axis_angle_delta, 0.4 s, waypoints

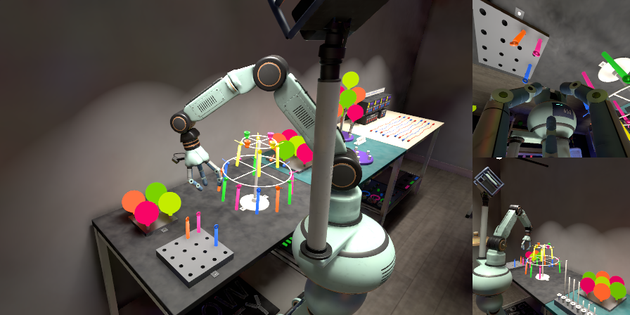R 384 236 1008, -30 -15 -94, -3 -99 17, 54, tips 0 -25 147, 21 12 147, -49 28 147. Base. Camera -385 866 1579, 63 -65 -42, -70 -71 4

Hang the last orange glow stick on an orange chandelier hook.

position: -0.9 8.7 -9.4; rotation: 0.07 -0.18 -0.98 11.6; gripper: 5.4; thumb: 0.0 0.0 0.0; index: 0.0 0.0 0.0; middle: 0.0 0.0 0.0
base: 0.0 0.0 0.0
